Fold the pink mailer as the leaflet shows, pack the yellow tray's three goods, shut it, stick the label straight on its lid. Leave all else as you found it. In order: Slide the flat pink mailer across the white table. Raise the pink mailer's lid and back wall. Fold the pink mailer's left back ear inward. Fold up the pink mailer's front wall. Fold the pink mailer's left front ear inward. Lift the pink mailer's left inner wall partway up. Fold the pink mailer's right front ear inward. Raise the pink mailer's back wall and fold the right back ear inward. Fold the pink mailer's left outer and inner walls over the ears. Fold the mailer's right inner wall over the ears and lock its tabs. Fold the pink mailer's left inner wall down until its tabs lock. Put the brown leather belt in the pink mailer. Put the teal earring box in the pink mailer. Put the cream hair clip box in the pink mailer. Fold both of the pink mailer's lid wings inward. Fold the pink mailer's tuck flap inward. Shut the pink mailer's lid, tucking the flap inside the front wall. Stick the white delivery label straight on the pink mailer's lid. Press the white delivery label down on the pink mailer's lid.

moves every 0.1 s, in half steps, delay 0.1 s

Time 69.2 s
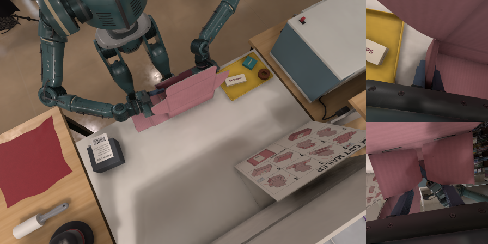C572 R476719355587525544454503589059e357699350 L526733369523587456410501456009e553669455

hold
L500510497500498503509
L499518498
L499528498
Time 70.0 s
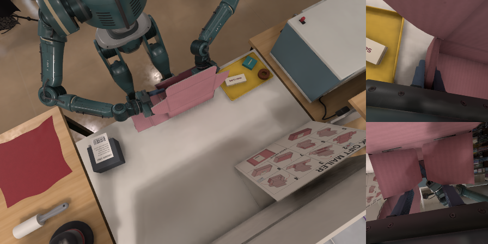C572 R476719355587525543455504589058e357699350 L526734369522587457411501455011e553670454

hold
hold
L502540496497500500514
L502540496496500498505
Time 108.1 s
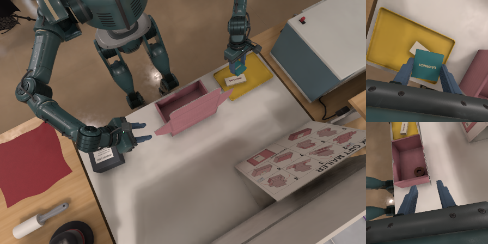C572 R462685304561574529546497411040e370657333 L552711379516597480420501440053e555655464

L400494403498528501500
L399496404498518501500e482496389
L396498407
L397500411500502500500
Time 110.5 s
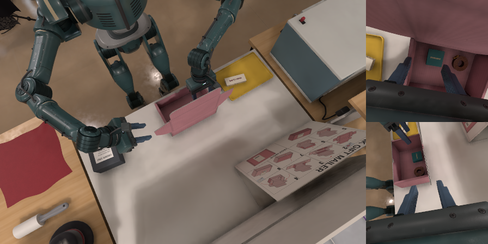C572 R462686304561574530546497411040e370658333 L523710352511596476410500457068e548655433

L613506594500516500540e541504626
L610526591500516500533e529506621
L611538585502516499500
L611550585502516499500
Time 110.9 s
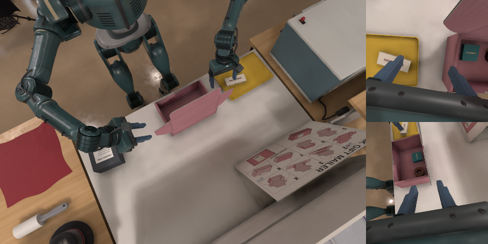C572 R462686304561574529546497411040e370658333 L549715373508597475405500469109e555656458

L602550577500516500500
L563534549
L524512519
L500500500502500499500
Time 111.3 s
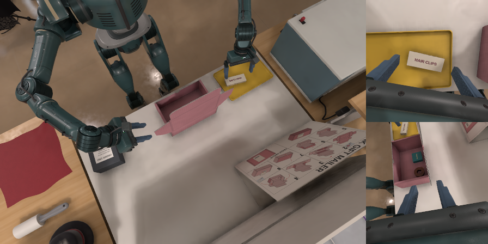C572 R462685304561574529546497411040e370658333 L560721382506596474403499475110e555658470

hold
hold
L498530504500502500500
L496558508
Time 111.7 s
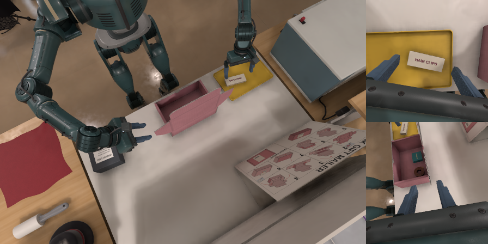C572 R462685304561574529546497411040e370658333 L559725382506597475403500476110e555659470

L496562508
L497546503
L499534498
L500530500
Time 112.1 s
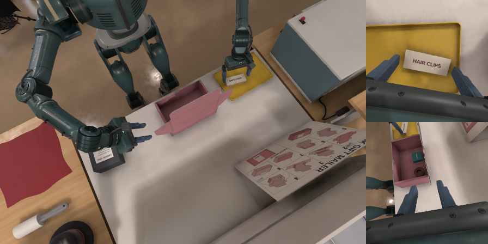C572 R462685304561574529546497411040e370658333 L559734383506597475403500476110e555662469

L500520500
hold
L500500500
L501500502500500500460
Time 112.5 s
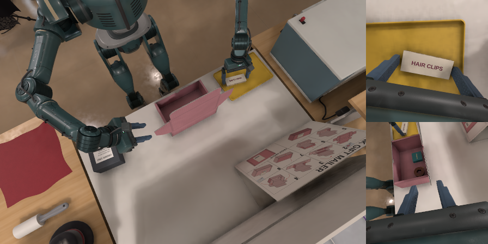C572 R462685304561574529546497411040e370658333 L559736383506597475403500476110e555662469

L501500502500500500460
L500500500500500500460
L500500500500500500460
L500500500500500500490
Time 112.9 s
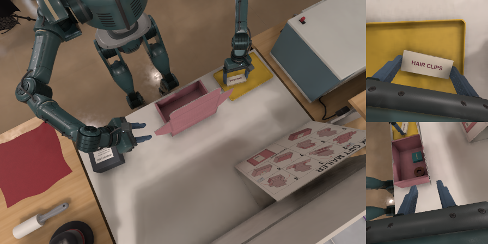C572 R462685304561574529546497411040e370658333 L559736383506597475403500476097e555662469

L500500500500500500490
L500494500500500500490
L500470500
L500444500e502476509
L500428500
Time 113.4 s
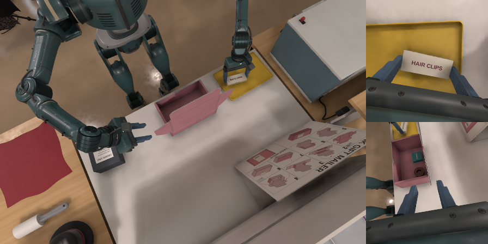C572 R462686304561574529546497411040e370658333 L559730383506597475403500476097e555660470

L500432500
L500458500
L500484500
L500498500
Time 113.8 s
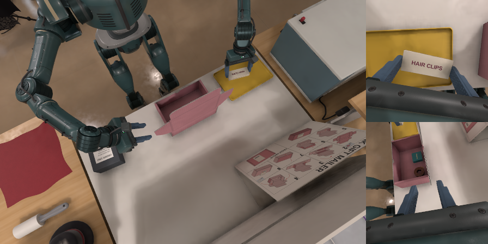C572 R462685304561574529546497411040e370658333 L559721383506597475403500476097e555658471

hold
L492496496500498500500
L457466478500484500500
L415436459500470500500
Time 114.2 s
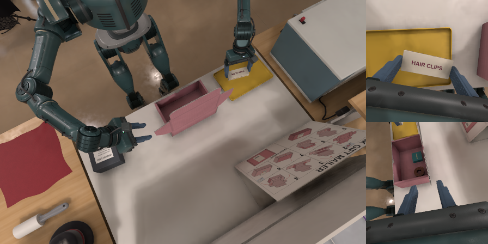C572 R462685304561574529546497411040e370658333 L555718381507597475404500471097e555657469

L382444444500466500500
L367470435501470502500
L361490430501480502500e484494379
L361498427e472492373
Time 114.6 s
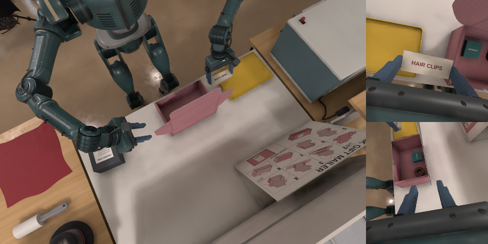C572 R462685304561574529546497411040e370658333 L530710368513597478412501452097e554656449

L361502427
L364506428
L375516432
L395538444
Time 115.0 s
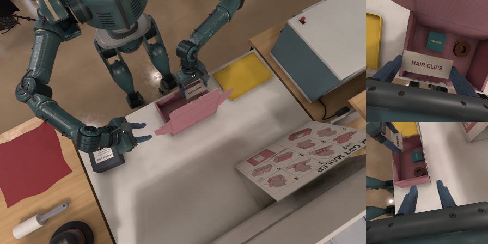C572 R462686304561574529546497411040e370657333 L499713352513597478413501452097e543657423

L437584466e462538451
L474620487e482552484
L497600500
L501556502498500501500
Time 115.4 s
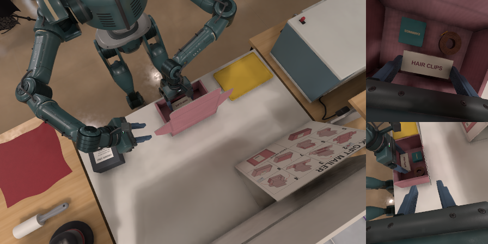C572 R462685304561574529546497411040e370658333 L493732349513597478412501452097e536666415

L503530500
L503526500498500501514
L503516500500500500512
hold
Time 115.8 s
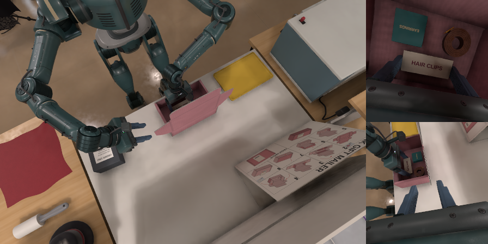C572 R462685304561574529546497411040e370658333 L494736349513597477412500452109e536668416

hold
L500492500
L500446500
L503396500
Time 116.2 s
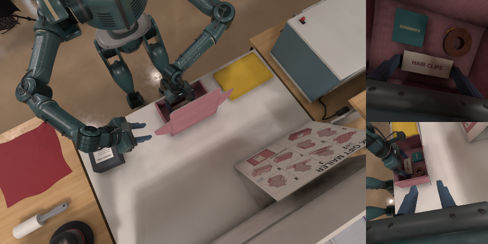C572 R462686304561574529546497411040e370658333 L494729349513596477413500452109e537667416

L509376505498504501500e516438510
L523386512497510500500e528438528
L558416530488534502500
L590448548481558505500
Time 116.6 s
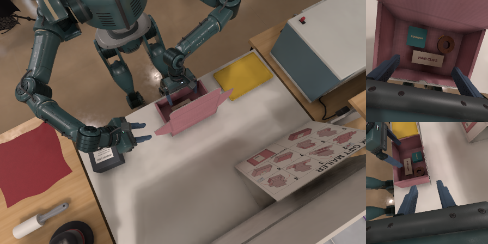C572 R462686304561573530546497411040e370658333 L499709352509596472408498461109e543656423

L610466560475568505500
L610476560477568503500e551500667
L605480556478566502500
L600480553478562502500
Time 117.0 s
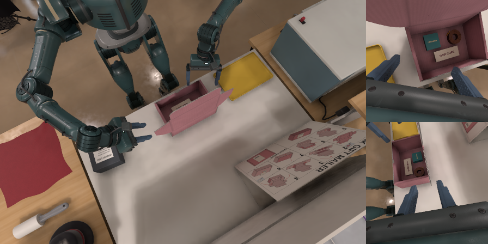C572 R462685304561573529546497411040e370658333 L524703365485589456402491516109e555656457

L590480540480558504491
L579474518481554502500
L559470493484548503476
L541470474488540502500
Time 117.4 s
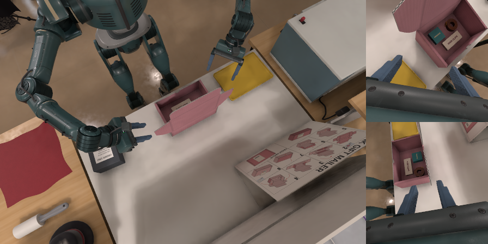C572 R462685304561574529546497411040e370658333 L538698369468583454412492548091e555657469

L529470463488534502479
L526468459488532502500
L527468457488532502479
L527468457488532502500
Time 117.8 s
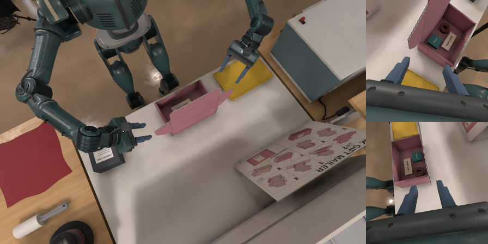C572 R462685304561574529546497411040e370658333 L545690360454578457429496570057e555658457

L527468457488532502478
L527468457488532502500e484484420
L520476468491524502500
L510488484494512499500
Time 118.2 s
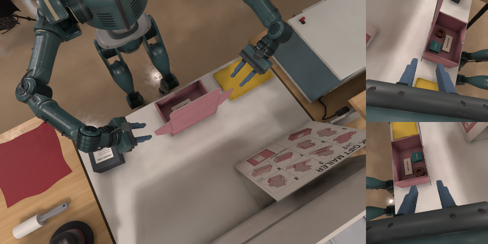C572 R462685304561574529546497411040e370657333 L549684352445574462443500582040e552656442

hold
hold
hold
R515516506501500502494 L488518489503500500495
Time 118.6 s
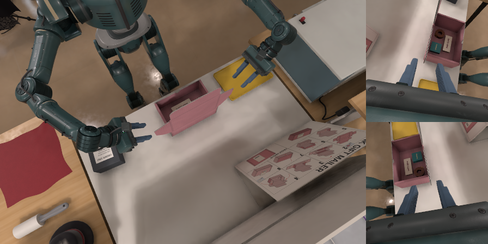C572 R462685304561574529546497411040e370657333 L549684352445574462445501583040e552656441

R530534512503498503490 L475536482503500500490
R540544514503498503500 L467548475
R540544514503500503495 L468546477501500502494
R538542515503500503500 L468544477501502502500
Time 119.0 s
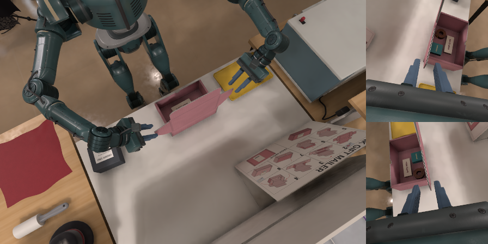C572 R469693307559574531547500412025e376661333 L543693348444574463445500583025e550659438

R534540513504500502475 L471540477501502502475
R522524508 L480526485
R508508504500500500500
hold
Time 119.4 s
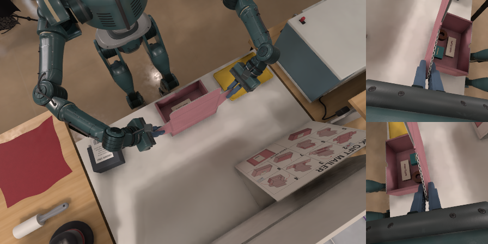C572 R474699308558574533547502412003e380663333 L539698344443574464446499584003e549662436

R498500501500504500500 L500498503502496499500
R497500505500526500500 L497498505502474499500
R493500513498550501500 L492498512500452500500
R492500522498562501500 L485498517499440498500e525488588
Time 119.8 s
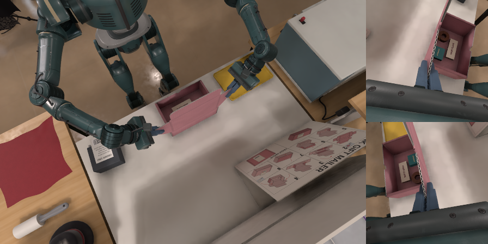C572 R473699310563574521530501405002e373663333 L538698346451575455432499573002e552662444

R493500523498564501500 L484496515500438500500e518478573
R496500521500564503500 L483498514500438500500
R499502521501562502500 L483498511503440500500
R502502522501564502500 L481498508501438502500
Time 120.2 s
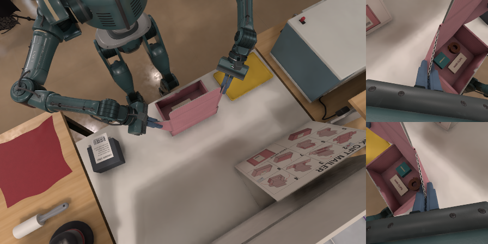C572 R473699316566574487480501402002e363659334 L534698349479575437405500531002e555658457

R505502519500566503500 L481500505501438502500
R510502518500564503500 L480500504501438502500
R511502517501564502500 L480500501501438502500
R513502516500564500500 L479500496500438503500
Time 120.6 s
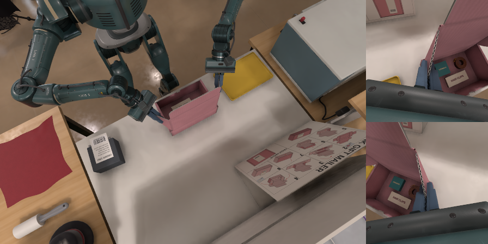C572 R474698319555575462442500418002e370657333 L530698349505575434400500492002e555657455

R514502514500564500500e587492499 L481500495500438503500
R516502513500564500500e596490504 L481500492500440503500
R516504513497560497500e593500510 L482502494497442503500
R505510516484538490500e553512508 L484508505483464495500e488504460
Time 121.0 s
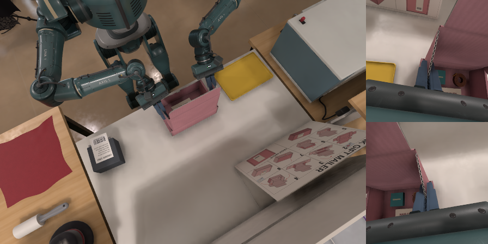C572 R478699322530573439410500456002e388656333 L526698348537572442415501447002e551658441

R492518522470514483500e517520505 L484514518470486488500e502524509
R485522525464502478500 L486518527463498483500e506540529
R485524523464500478500 L487520526462500482500e501546527
R485528520461500478500 L488524523462500482500e499544521
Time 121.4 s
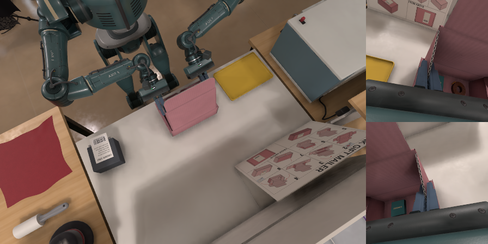C572 R476702327537553424410502457002e390661334 L523702352545552428416499446002e552664444

R488530520461502478500 L489526522462498482500
R490532519461502478500 L492528519462498482500
R490530516464500478500 L493526516465500482500
R490522510476500486500 L493516511477500491500
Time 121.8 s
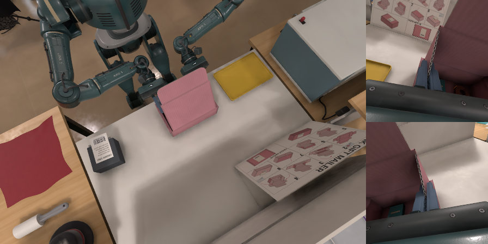C572 R474707331543523413410503457002e394670336 L521707356551523417415496447002e550675447

R495510504
L500500500500500503500
hold
hold
L500500500500500503518
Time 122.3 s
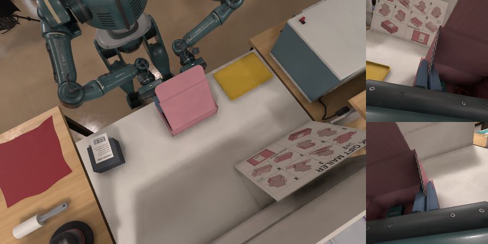C572 R473708331543520412410504457002e394672336 L521708357551519416415496447002e549677447

hold
hold
hold
L497500503
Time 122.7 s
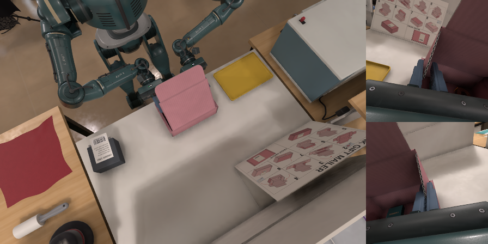C572 R473708331543519412410504457002e394672336 L521708357551519416415495447020e550677447

L486494524
L471490547e502500509
L462486562
L471484560502500499480
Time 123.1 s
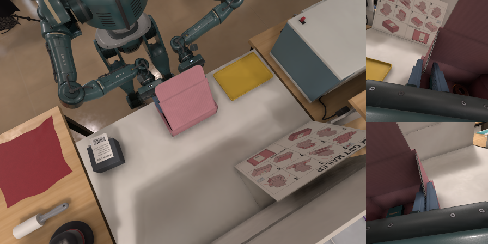C572 R473708331543519412410504457002e394672336 L517706364551519416415495447020e550677449

L517482546506504501500
L560478529511510501500
L566474511525520505500
R500502500502500499500 L546476499539532512500
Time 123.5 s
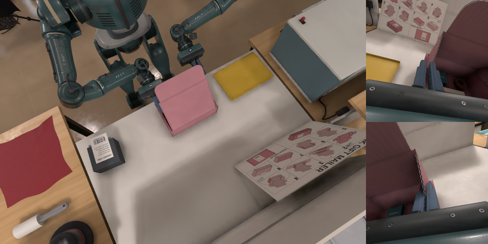C572 R473708331543519412410503457002e394672336 L522703372547525415413497451000e554668466

L529476494543536514500
L523476494540534514500
L516476492537532514500
L515476490536530512500
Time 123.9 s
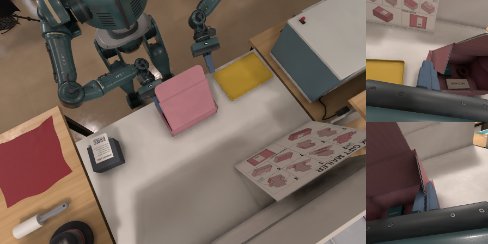C572 R473708331543519412410504457002e394672336 L528697371520556420403499475000e554655480

L512476490534530511500
L511476491536534509500
L505474491535538508500
L494462487527552501500
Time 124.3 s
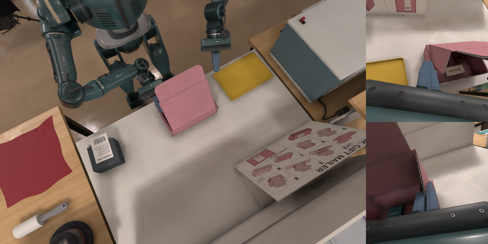C572 R473708331543519412410504457002e394672336 L531691369498575434400495498000e554650477

L485452484518568493500
L476444483511578488500
L470444483511580488500
L464448481511578488500
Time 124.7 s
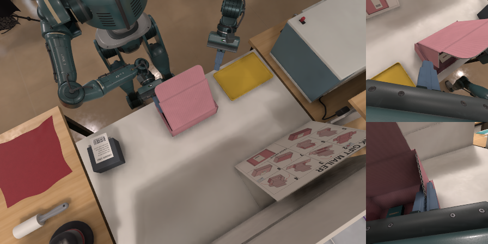C572 R473708331543519412410504457002e394672336 L528682366475581447409499541000e555646466

L455458477508574488500
L435474465505560493500
L414492454500542500500e483486416
L399502446498532504500e477490415
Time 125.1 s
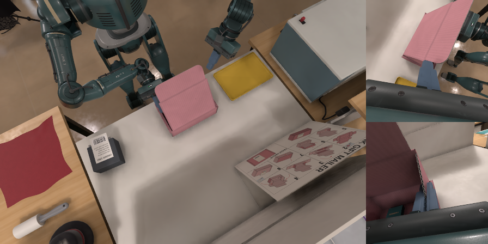C572 R473708331543519412410504457002e394672336 L517674360459585468438500579000e552642447

L399506446498528504500e473496416
L434506463498516504500
L475504485498506501500
hold
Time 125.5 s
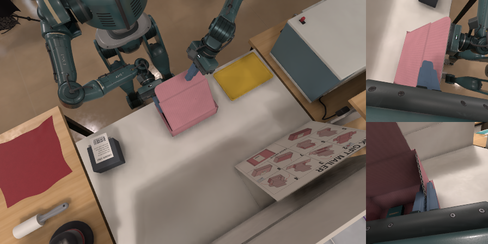C572 R473708331543519412410504457002e394672336 L500675351452584474452499588000e548642435

hold
L496516511500500500515
L490532519500500500530
L490536519
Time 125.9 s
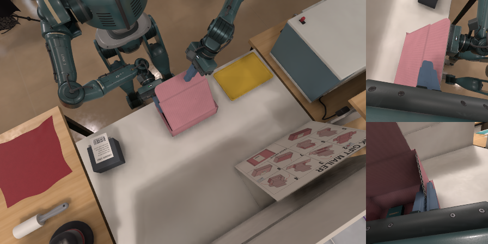C572 R473708331543519412410504457002e394672336 L499677352452584474452500588002e549644437

L493532511500500500538
L498530504
L501532502502500499535
L503530500
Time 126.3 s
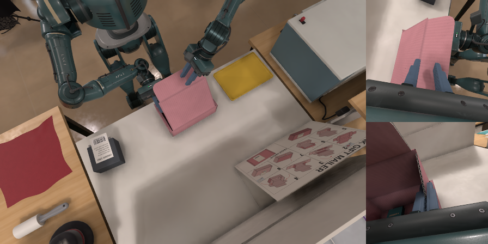C572 R473709332544518412410504456002e394672336 L498682353452584473452500587038e550646438

L503532500503502500525
L505542493507502502500e497510490
L508552488511502504500
L512552483506500501495
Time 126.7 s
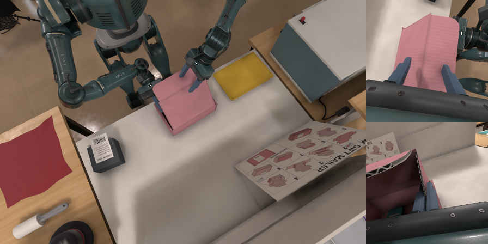C572 R473709332545518412411505455002e394672336 L499689352451584476452497588067e549648436

L514550479496500495479
L514542479477500485500
L512524483462500479500
L508510491469500484500
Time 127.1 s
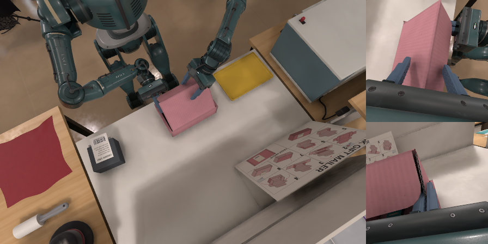C572 R473709331542519411409503458002e394672336 L501697348456583466452510587068e550651437

L503508495489498493500
L499502498511498504494
R503500503 L497504505526500513514
L495500509532502518500e488498469
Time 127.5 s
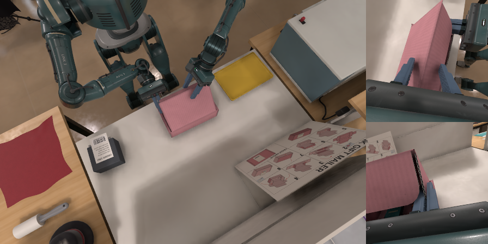C572 R473709331542519411410502457002e394672336 L501696348456583466452510587058e550652437

L495496509534500516500e486496467
L497496505522500511500e491498479
hold
hold
